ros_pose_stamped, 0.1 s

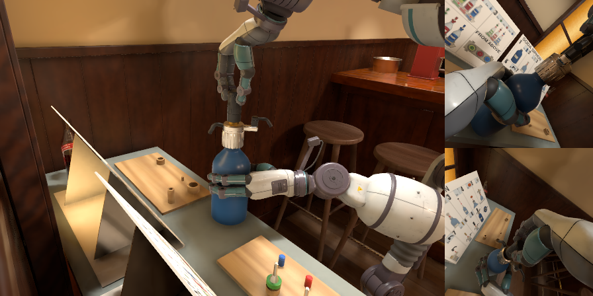R 568 -244 339, 0 0 -100, 17 -99 0, 23, tips 22 35 153, 34 78 154, 9 79 155. L 572 -255 126, 47 -87 -17, -88 -47 -1, 84, tips 22 -7 153, 30 -111 155, 7 -112 154. Base. Camera 845 367 498, -35 -85 -40, -93 36 3
right_pose: {position: {x: 0.5684, y: -0.2444, z: 0.3385}, orientation: {x: 0.996, y: 0.085, z: 0.002, w: 0.002}}
right_gripper: {position: 0.0233}
right_thumb: {thumb_x: 0.0215, thumb_y: 0.0351, thumb_z: 0.1529}
right_index: {index_x: 0.0342, index_y: 0.0783, index_z: 0.1540}
right_middle: {middle_x: 0.0089, middle_y: 0.0794, middle_z: 0.1547}
left_pose: {position: {x: 0.5716, y: -0.2546, z: 0.1256}, orientation: {x: 0.656, y: -0.396, z: 0.553, w: 0.327}}
left_gripper: {position: 0.0837}
left_thumb: {thumb_x: 0.0222, thumb_y: -0.0072, thumb_z: 0.1533}
left_index: {index_x: 0.0303, index_y: -0.1109, index_z: 0.1547}
left_middle: {middle_x: 0.0066, middle_y: -0.1118, middle_z: 0.1543}
base: {forward: 0.0000, left: 0.0000, turn_left: 0.000}

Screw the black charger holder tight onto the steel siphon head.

right_pose: {position: {x: 0.5681, y: -0.2444, z: 0.3384}, orientation: {x: 0.996, y: 0.086, z: 0.001, w: 0.004}}
right_gripper: {position: 0.0242}
right_thumb: {thumb_x: 0.0215, thumb_y: 0.0340, thumb_z: 0.1529}
right_index: {index_x: 0.0341, index_y: 0.0793, index_z: 0.1540}
right_middle: {middle_x: 0.0089, middle_y: 0.0804, middle_z: 0.1547}
left_pose: {position: {x: 0.5724, y: -0.2542, z: 0.1236}, orientation: {x: 0.659, y: -0.393, z: 0.550, w: 0.330}}
left_gripper: {position: 0.0688}
left_thumb: {thumb_x: 0.0249, thumb_y: -0.0435, thumb_z: 0.1493}
left_index: {index_x: 0.0289, index_y: -0.0885, index_z: 0.1547}
left_middle: {middle_x: 0.0062, middle_y: -0.1001, middle_z: 0.1528}
